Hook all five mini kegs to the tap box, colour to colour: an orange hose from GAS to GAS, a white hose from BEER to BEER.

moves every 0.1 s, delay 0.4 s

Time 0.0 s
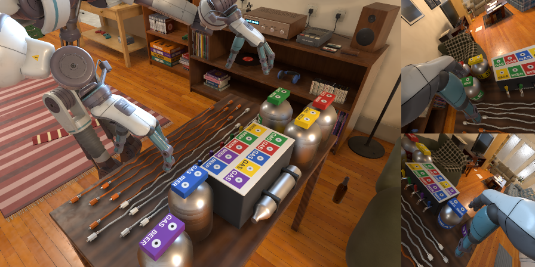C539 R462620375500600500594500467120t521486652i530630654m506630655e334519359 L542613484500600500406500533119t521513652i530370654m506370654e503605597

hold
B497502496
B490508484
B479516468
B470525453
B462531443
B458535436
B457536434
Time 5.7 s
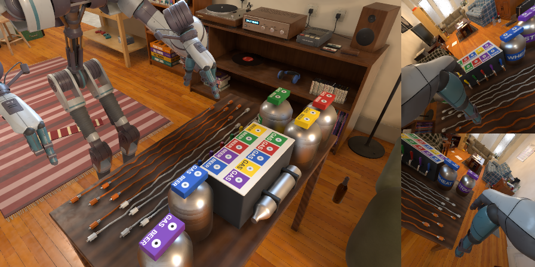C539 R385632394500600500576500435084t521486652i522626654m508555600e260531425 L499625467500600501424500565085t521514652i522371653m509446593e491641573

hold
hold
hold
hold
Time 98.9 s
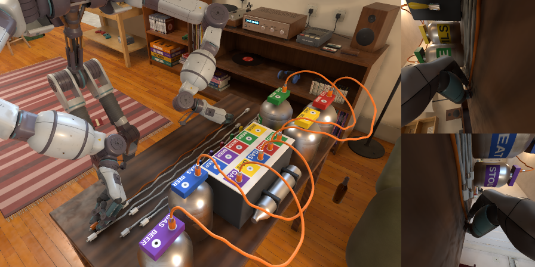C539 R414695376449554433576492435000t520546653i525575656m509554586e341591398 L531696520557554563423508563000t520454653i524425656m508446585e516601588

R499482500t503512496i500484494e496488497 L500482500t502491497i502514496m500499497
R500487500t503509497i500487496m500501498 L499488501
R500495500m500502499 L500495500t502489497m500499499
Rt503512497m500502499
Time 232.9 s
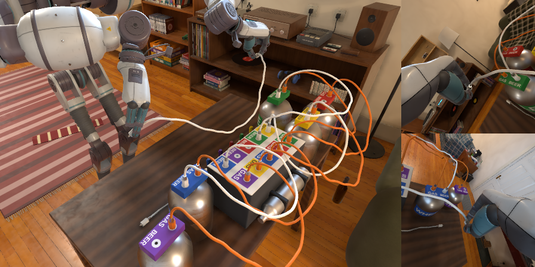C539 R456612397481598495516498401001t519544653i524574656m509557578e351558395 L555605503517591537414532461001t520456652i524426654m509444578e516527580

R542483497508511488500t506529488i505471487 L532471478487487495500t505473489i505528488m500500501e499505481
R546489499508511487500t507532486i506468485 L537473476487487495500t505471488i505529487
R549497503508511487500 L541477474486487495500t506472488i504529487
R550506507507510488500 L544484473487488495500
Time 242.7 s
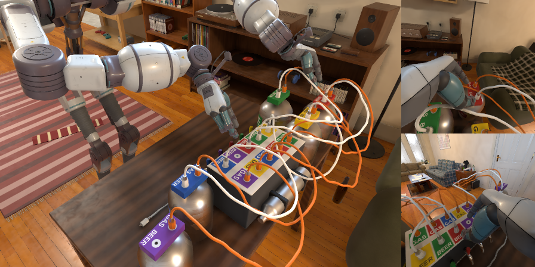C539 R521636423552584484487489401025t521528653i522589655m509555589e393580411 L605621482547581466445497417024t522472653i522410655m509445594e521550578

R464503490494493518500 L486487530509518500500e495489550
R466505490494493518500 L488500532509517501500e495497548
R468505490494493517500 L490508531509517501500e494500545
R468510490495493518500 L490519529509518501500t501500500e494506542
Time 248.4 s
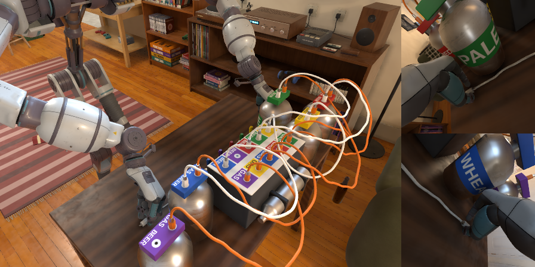C539 R453694378476591465573494432009t521537653i523578655m509554593e353580397 L578694520511599502426506567011t522465653i524420655m509446593e518575623

Rt504499501
Rt505499501 Lt501503502i499491502m500500502
L502507500t501503501i500497500
Rt503502501i500497500 Lt501499501i501504500
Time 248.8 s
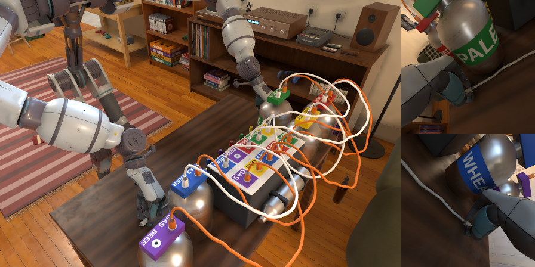C539 R453694379476591465574494433008t518538653i523578655m509554593e353581397 L577694520510599503426506567003t521460652i524428653m508446591e518575622

Rt503505500i501495500 Lt501496500
Ri501494500 Li500505500
Rt503506500i501494500 Lt501495500i500506500
Ri501494500 Li500506500
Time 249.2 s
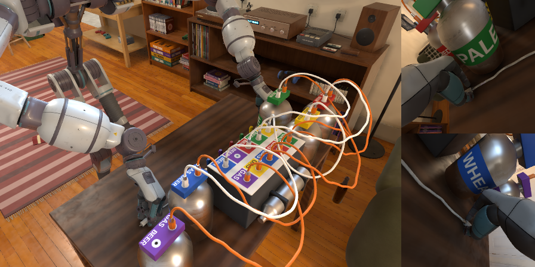C539 R453694379475591466574494432008t519538653i523578655m509554593e353581397 L578694520510599503426506567008t521461653i524420655m508445593e519575622

Rt503504499i501495499 Lt501499500i500502500
Rt504513496i502487495m500500497 Lt501491497i501508497m500500498
Rt504521492i503480491m500499496 Lt502482494i503516493m500501496
Rt505524491i504477490m500499496 Lt503475491i504522491
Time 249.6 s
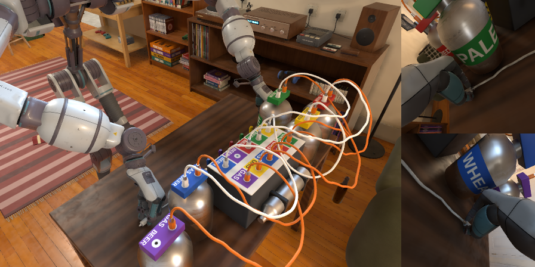C539 R453694379476591465574494433004t519540654i524574656m509554593e353581397 L577694520510599503426506567003t521460653i524426656m508446593e519575622

Rt505523492i504477491m500500496 Lt504476492m500500496
Rm500500496 Lm500500496
Rm500500496 Lm500500496
R499504499m500500496 L502505500m500500496e500500499
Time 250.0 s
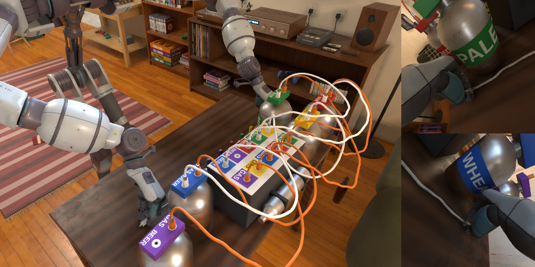C539 R453694379476591465574493433000t519543653i524572655m509554590e353581397 L577694520510599503426506567001t520459653i524430654m508446590e519575622

R499500499 L502501500
R498498501m500500496 L501498501m500500496
R495497504 L497498504
R492498507t504518494i503484494m500501497e495496499 L493498508t505476492m500500497
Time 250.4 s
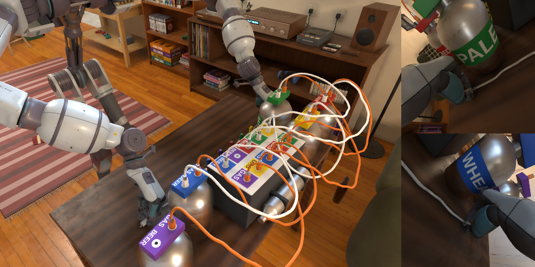C539 R454694379477591465574493433000t519543653i524571655m509554585e353581397 L577694520510599503426506567000t520459653i524430654m509446585e519575622

R489499510t504511497i502491497m500501498e494497499 L488500510m500499498
R487500513m500501498e492498498 L486500512
R484501516i501490497m500501499e490500498 L483501514
R483501517t502511497e489500498 L481504517t502489496i502513495m500499499
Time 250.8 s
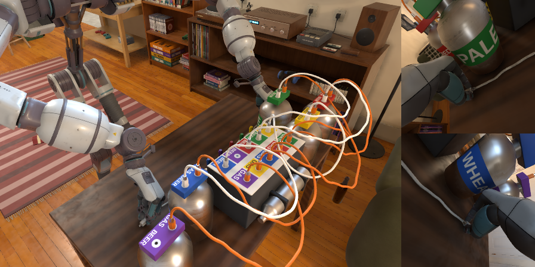C539 R452694379476591465574494433000t519542653i524571655m509554581e351580397 L577694520511599503426506567000t520458653i524430654m509446581e518574624

R483500517e489500499 L481506518t501496499i502508497m500499500
R484501517e490501499 L481506517t500509503i499493502m500501513
R487501514e492501499 L483506515t500504503m500501514
R489502511e494501499 L486506513t500501502
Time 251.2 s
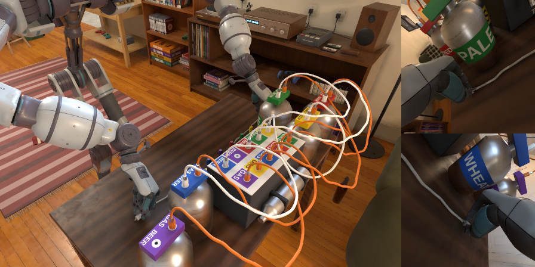C539 R446694385476591465574493433001t520542653i524572655m509555579e347579396 L571692525512599502426507567000t522447650i525435653m509445579e516574632

R492501508 L489507511t500497501
R495501506 L492507508t500496500i500501500m500500501
R498501503 Lt500494498i501509498m500500499
Lt500496498i501510497m500500497
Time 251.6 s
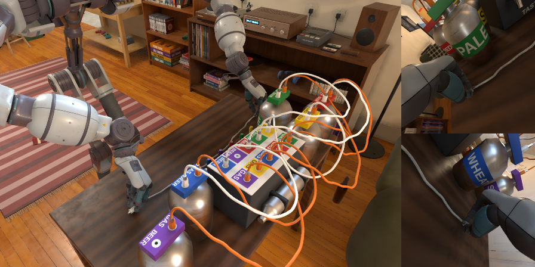C539 R440693392476591465574493433000t520544653i524571655m509555579e343580396 L564692531512599502426508567000t521453653i524426655m509446592e513574639

L499508502m500500496
R501500500 L501501500500500500500
hold
Li501505499m500500499
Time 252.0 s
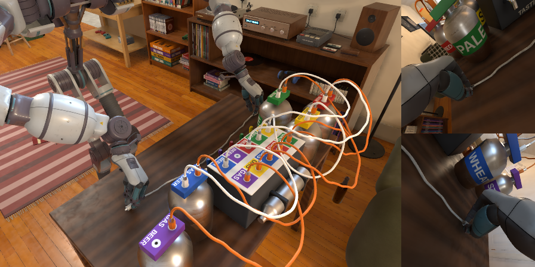C539 R438693394476591465574493433000t520544653i524571655m509555579e342580395 L562692533512599501426508566000t522447652i524425656m509445592e512574641

hold
Rt501509498
R500501500
Rt500504499i501496499 Lt500501500i500501499
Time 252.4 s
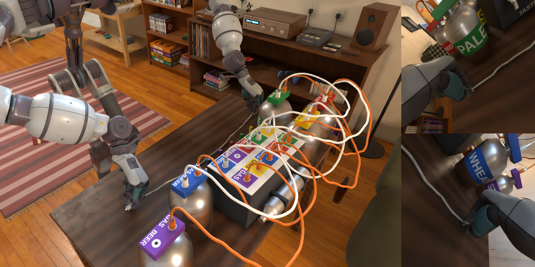C539 R438693394476591465574494433000t520544653i524571655m509555579e342580395 L563692533512599501426509566000t521448652i525430654m509445589e512575642

Rt500500499i500501500 Lt500507501i499496500m500501502
Rt500499500 Lt500513501i499492501m500500504
Lt500513501i499491501m500500503
Rt501499500i500501500 Li499492501m500500502
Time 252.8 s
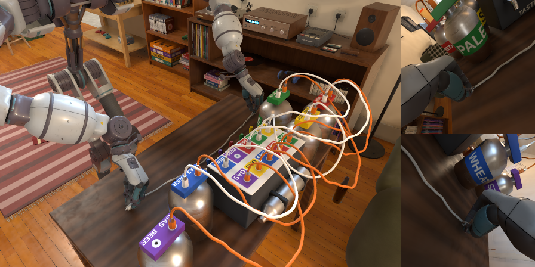C539 R438693394476591465574494433000t520544653i524571655m509555579e342580395 L563691533512599501426508566000t522448652i525431654m509445588e512574641

Rt501498500 Lm500500501
Rt500495500i499505500 Li500499500
Ri499504500 Li500501500
Rt500498500
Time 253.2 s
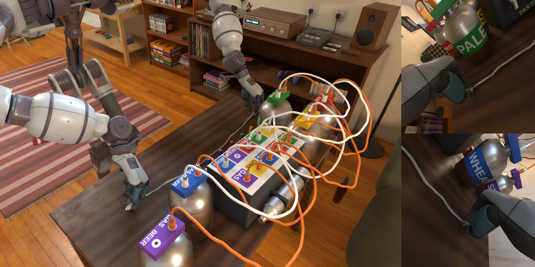C539 R438693394476591465574494433002t520542653i524572655m509556579e342580395 L563692533512599501426508566006t521461653i524423655m509446592e512574641

Rt501500500i500502500m500500502
Rm500499509
Rt501500500m500499506
R500496500i500501500m500499509 L500496500
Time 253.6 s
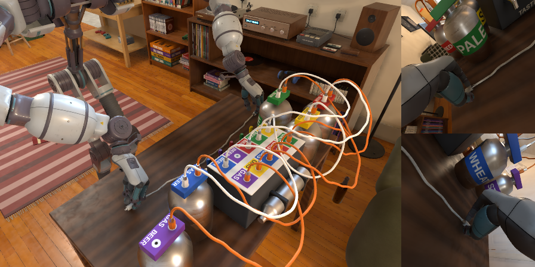C539 R438693394476591465574494433009t520538653i523577655m509556579e342580395 L563692533512599501426508566009t521463653i523421655m509446593e512574641

R500489500m499500507 L500489500
R500485500498500501500 L499485500503500498500
R500486501496500503500 L498486500507499495500
R500490502494501506500m500500501 L498490498510499492500
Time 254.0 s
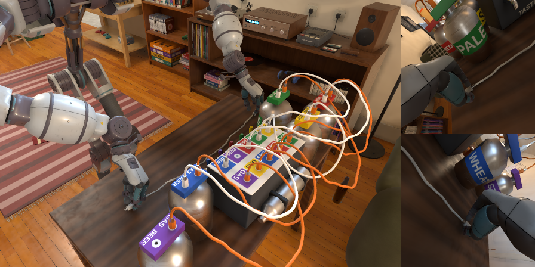C539 R438693394476591465574494433009t521538653i524578655m509554587e342580395 L563691533512599501426508567009t521463653i523421655m509446593e512574641

R502493502493501507500e521496502 L498494496512499490500
R503496502492501507500e525497503 L497497496514498489500
R503496501491501508500 L497497497515498488500e511498472
R502496502490501508500 L496497497515498487500
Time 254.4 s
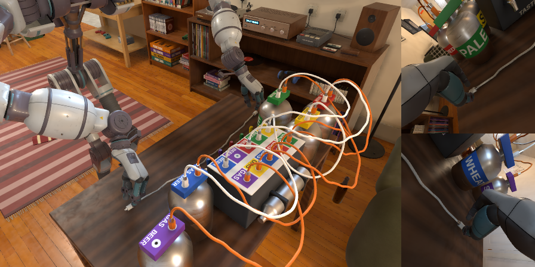C539 R438687394472588461574493433009t521538653i524579655m508554592e343578395 L562685533519598509426508567009t521463653i523421655m509446593e513572641

R502495502490501508500 L496497497516499487500
R501495502490501509500 L496498497516498487500
R502495502490501509500 L497498497516498487500
R502496502491501508500 L498498497516498487500
